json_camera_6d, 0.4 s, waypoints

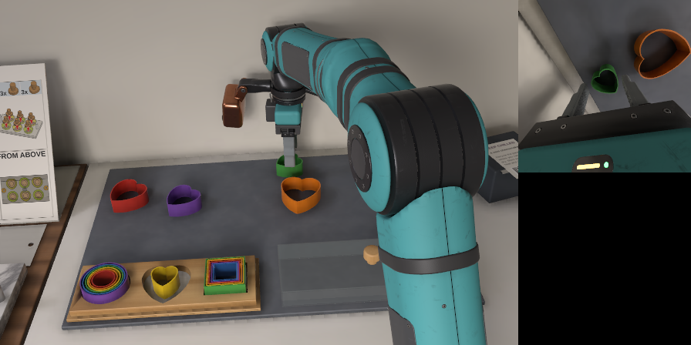R 64 -43 1250, 6 82 57, -11 57 -82, 60. Camera 734, -6 -82 -57
{"arm": {"position": [0.064, -0.043, 1.250], "rotation": [0.993, 0.011, -0.120, -0.105, 0.569, -0.816], "gripper": 0.060}}

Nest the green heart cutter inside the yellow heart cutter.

{"arm": {"position": [0.065, -0.026, 1.262], "rotation": [0.993, 0.011, -0.120, -0.105, 0.568, -0.816], "gripper": 0.060}}
